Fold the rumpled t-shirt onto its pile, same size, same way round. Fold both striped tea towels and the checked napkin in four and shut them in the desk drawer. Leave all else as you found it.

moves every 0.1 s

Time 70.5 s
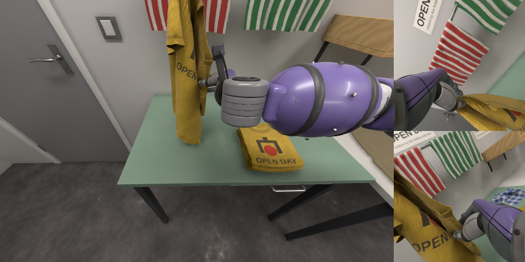C545 R505545345437538567573500568000t515538626i522551626m504550627r487548622e589530284 L490490350452586518502521402000t516462625i522450625m507449626r488453622e455482280 E500545

Ri499497499m500498499
Rt502520493i498489496m500494497
Rt503533485i497482492m501490494
Rt505539479i497477489m501487493
Ri497477489
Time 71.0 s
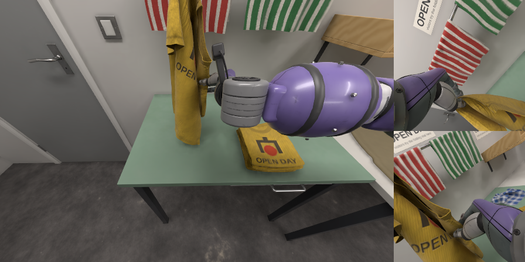C545 R505545345437538567573500568000t515540625i523550626m505549626r487547622e589530284 L490491350452586518502521402000t516462625i522450625m507449626r488453622e455482280 E500545

hold
hold
Rt505538480
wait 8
R504497500500498498500 L498500500500501499500
R508494501500496496500 L495500499501502497500
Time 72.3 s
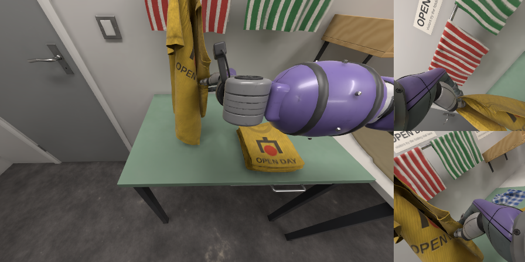C545 R505545345436538567572500569000t515541625i522550626m504548626r487547622e590529284 L490491350453586518502521402000t516462625i522450625m507449626r488453622e455482280 E500545

R513490502500493493500 L492500499503503496500
R515487503500492490500 L490500499503504495500
R516486503500491489500 L489500499503504495500
R516485504500491489500 L488500499503504495500
R515484504500490490500 L488501499503504495500
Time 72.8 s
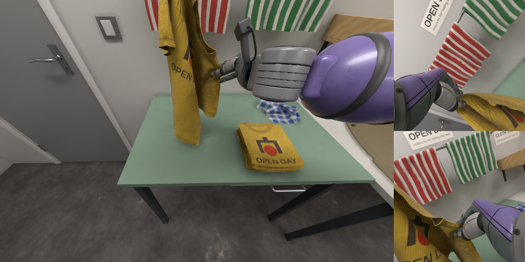C545 R514538346435551556559487580000t514541625i522550626m504548626r487547622e600522276 L485491350463589527496527404000t516462625i522451625m507449626r488453622e442484281 E500545

R512484503500490490500 L488501499503504495500
R511484503500491490500 L487501499504505495500
R510484503500491490500 L487501499504505495500
R507484503500491490500e506491491 L487501499503504495500
R506484503501491489500 L487501499503504495500
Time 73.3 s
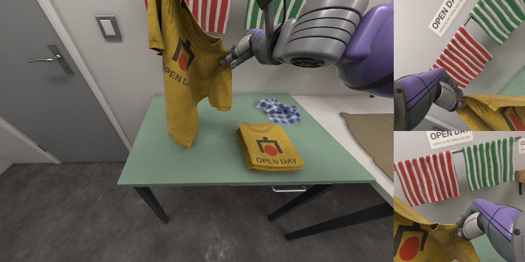C545 R518530347436561546543479588000t514541625i522550626m504549626r487547622e605516269 L479491350472590535491534406000t516462625i521451625m507449626r488453622e429487280 E500545

R503483503501491489500 L486501500503504495500
R501482502501492489500 L486500500503504495500e476507494
R499483502503494488500 L485501500503503495500e477506493
R498483502504496487500 L486502499504503496500
R497483502505498487500 L486502500504503496500
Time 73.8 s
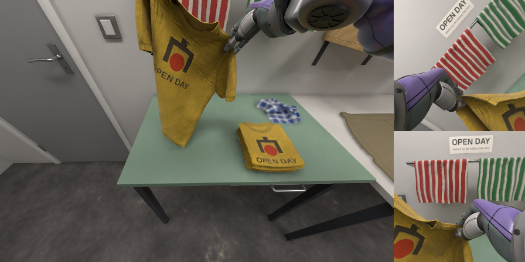C545 R519522348445573541526468591000t514541625i522550626m504549626r487547622e604509268 L472492350483589542488540409000t516462625i521451625m507450626r488453622e417492278 E500545

R497482503505498487500 L485502500503503495500
R496482503505497487500 L484502500503503495500
R496481503505497487500 L484502500503503495500
R495482502505497488500e490489504 L485502501503503496500
R494481503505497487500 L484503501503503496500
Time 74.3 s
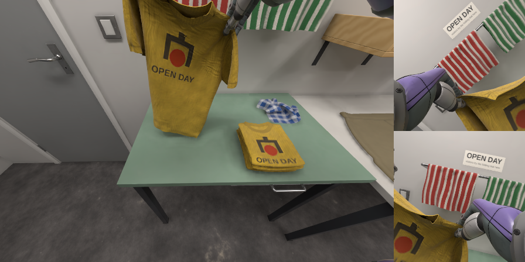C545 R517511350462580546510454588000t514542625i522550626m504549626r487547622e599501270 L464493351493587548487547413000t516462625i521451625m507450626r488453622e406498274 E500545

R493482503505498487500 L484502501503502495500
R491481503505498487500 L483503501503502495500
R490481503505497488500 L483502501504503495500
R489481503505497488500 L483503501504503496500
R488481504505497487500 L482503501503503496500
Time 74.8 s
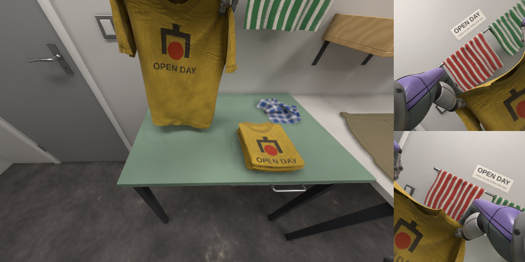C545 R513501352479583552495446584000t513542625i522550626m504549626r487547622e591493271 L455494351503584554487554417000t516462625i521451625m507450626r488453622e397505269 E500545

R487481504505497488500 L483503501503503496500e484510487
R488484503504498490500 L485503501503502496500
R491488501503499493500 L490502501502501497500
R496494501502499496500 L495501501
hold
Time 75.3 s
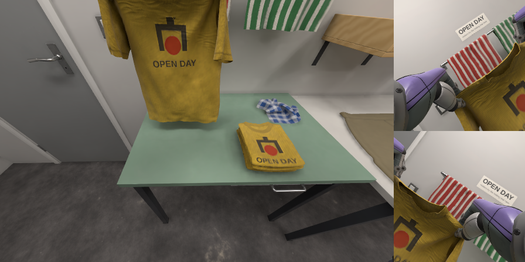C545 R509495353489582556484443580000t513542625i522550626m504550626r487547622e584487272 L450495352509582557487557419000t516462625i521451625m507450626r488453622e391509265 E500545

hold
hold
hold
hold
hold
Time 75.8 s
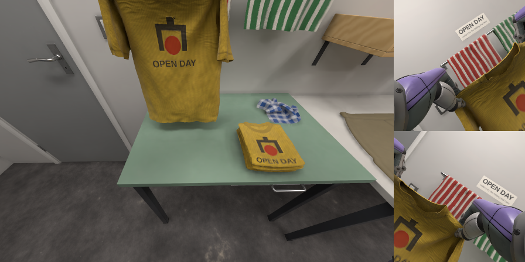C545 R509495353489582556484442580000t513542625i522550626m504550626r487547622e584487272 L450495352508582557488557419000t516462625i521451625m507450626r488453622e391509265 E500545

hold
hold
hold
hold
hold
hold
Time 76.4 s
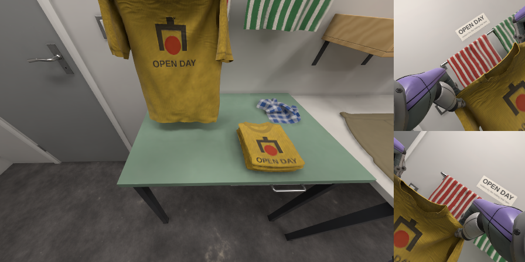C545 R509495353489582556484442580000t513542625i522550626m504550626r487547622e584487272 L450495352508582557487557419000t516462625i521451625m507450626r488453622e391509265 E500545

hold
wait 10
L501500500
R501500500 L502500500 B500501500
R503500500 L503500500 B500503500
R505500500 L504500500 B500505500
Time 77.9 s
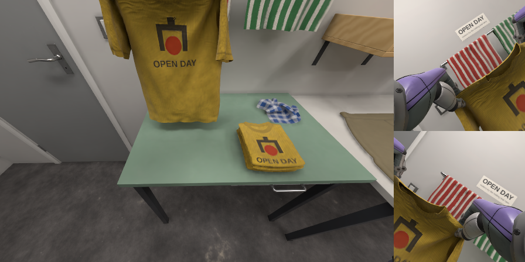C545 R509495353489582556484442580000t513542625i522550626m504550627r487547622e584487272 L451495352508582557487557419000t516462625i521451625m507450626r488453622e391509265 E500545

R506499500e505504500 L505500500 B500506501
R507500500 L507500500 B500507501
R509500500 L509500500500501500500 B500508501
R510501500 L510500500 B500509500
R512500500 L512500500 B500511500
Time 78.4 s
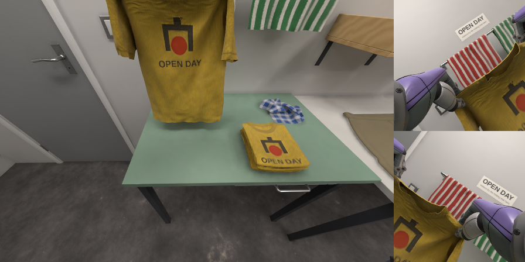C545 R514495353489582556484442580000t513542625i522550626m504550627r487547622e588489271 L455495352509582557487557419000t516462625i521451625m507450626r488453622e394508267 E500545

R513500500 L513500500 B500512501
R514500500 L513500500 B500513501
R515500499 L514499500 B500514501
R516500499500501500500 L516500500 B500515501
R515499500 L516500501 B500515501
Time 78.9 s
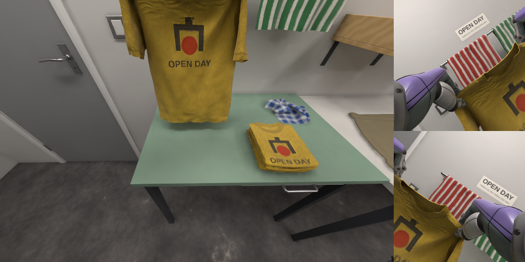C545 R521495353489582557485442580000t513542625i522550626m504550627r487547622e593491268 L462495352509582557487557419000t516462625i521451625m507450626r488453622e398507271 E500545

R517499500 L517500501 B500516501
R518500500 L518500500e509495506 B500516501
R518500500 L518500500e510492505 B500517501
R518500500 L518499500e510494506 B500517501
R518499499 L518499500500501500500 B500518501
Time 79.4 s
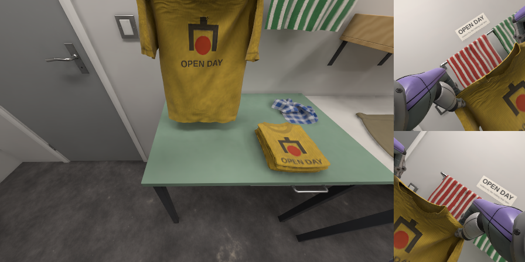C545 R531495353489582557485442580000t513542625i522550626m504550627r487547622e599493264 L472495352509582557487557419000t516462625i521451625m507450626r488453622e403503275 E500545

R518500499 L518500500 B500518502
R518500500e509508495 L518501500 B500517502
R518500500 L517500500 B500516501
R519501500499501500500 L518499500 B500516501
R518500500 L517499500 B500516501
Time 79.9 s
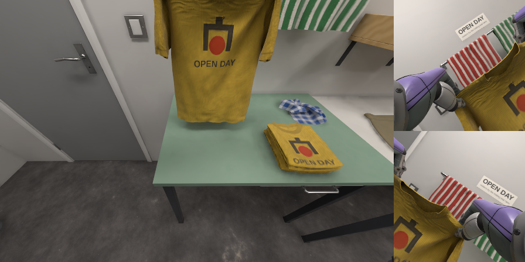C545 R540495353489582556485443581000t513542625i522550626m504550627r487547622e604496261 L481495352509582556486557419000t516462625i521451625m507450626r488453622e409502279 E500545

R515499500 L515500500 B500515501
R515499499 L516500500 B500515501
R514500499 L515500500 B500513501
R514500500 L513500500e509495503 B500512501
R513500500 L512500500e507496502 B500511501
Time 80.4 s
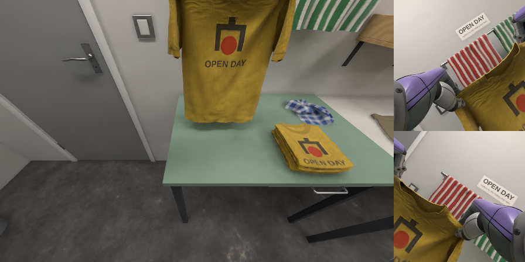C545 R548495353490582556486443581000t513542625i522550626m504550627r487547622e607499258 L489495352509582556486557419000t516462625i521451625m507450626r488453622e416500282 E500545

R511501500 L511500500e507497502 B500511500
R510500500 L510501500 B500510500
R508499500 L508500500 B500508501
R507500499 L507499500 B500506501
R506501500 L506500500500501500500 B500505500
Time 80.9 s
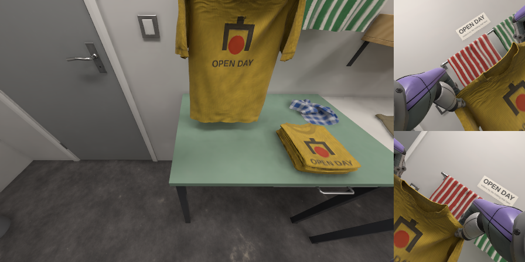C545 R553495353490582556486443581000t513542625i522550626m504550627r487547622e609500256 L494495352509582556486557419000t516462625i521451625m507450626r488453622e419498283 E500545

R505500500 L505500500 B500504500
hold
L501500500 B500501500
hold
hold
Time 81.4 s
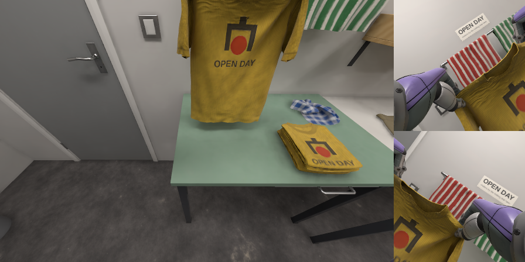C545 R554495353490582556486443581000t513542625i522550626m504550627r487547622e609500255 L495495352510582556485557419000t516462625i521451625m507450626r488453622e420498283 E500545

hold
hold
hold
hold
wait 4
R500500510501500500500 L499500510501500500500
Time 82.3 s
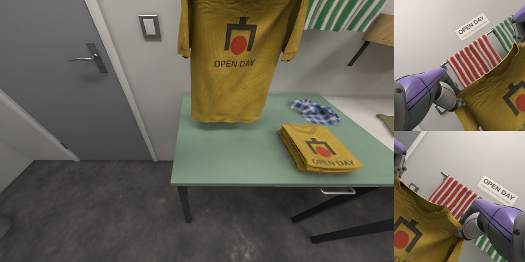C545 R554495353490582556486443581000t513542625i522550626m504550627r487547622e610500255 L495495352510582556485557419000t516462625i521451625m507450626r488453622e420498283 E500545

R500500521502500500500 L498500521502500500500
R499502534504500501500 L498502534504500499500
R498502542505499501500 L497502543506501498500
R498504546506499501500 L496503546506501499500e510510508
R498504547508500501500 L495503547507501499500e512509508
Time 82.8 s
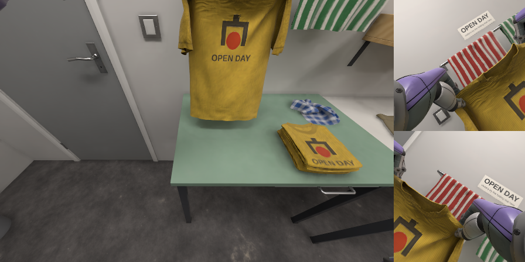C545 R553496371488578561485438577000t513542625i522550626m504550627r487547622e603500264 L494495370511578562486563423000t516462625i521451625m507450626r488453622e424503287 E500545

R499507546509500502500 L496504547509501498500e513512509
R499510545510499502500 L496507545511501497500
R499517539513498502500 L496513539513501497500
R499525528513498502500 L497520528513502497500
R500534510507497502500 L498530510507504499500
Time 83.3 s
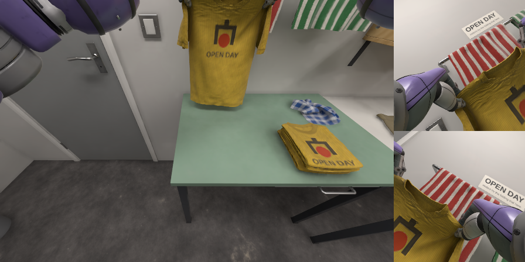C545 R553501391485566573486425565000t513542625i522550626m504550627r487547622e596507275 L492499391515566573487575435000t516462625i521451625m507450626r488453622e429512291 E500545

R501540494500495500500e514526497 L499539494500505500500
R501542484495493498500e517518490 L499543484495507502500
R501541480493492497500e516506486 L500541480493508503500
R501541477493491497500 L499540478492509503500
R501539475493491497500 L499539475492509503500e478507491
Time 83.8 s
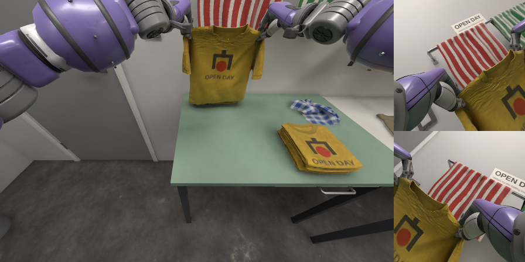C545 R552524385477570567476429566000t513542625i522550626m504550627r487547622e604515270 L492522385523570567476571434000t516462625i521451625m507450626r488453622e418522289 E500545

R501538473492491496500 L499537473492509504500e479504490
R500537470492491496500 L500536470492509504500e479505489
R500533468492491496500 L500534469492509504500e479505488
R500533466492491496500 L499533467492509504500e480505488
R500529464492491497500 L499529465493509504500e482502488
